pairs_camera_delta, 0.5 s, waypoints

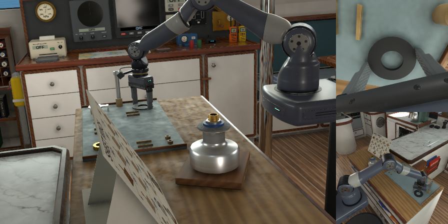R -104 -32 1729, 6 95 31, -66 -20 73, 87. Base. Camera 1368, -6 -95 -30

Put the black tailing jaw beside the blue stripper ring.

position x=+25 y=-47 z=-94 rotation rx=-0.7 ry=-5.6 rz=-2.0 grip=-6 | base forward=+0 left=+0 turn_left=+0.0
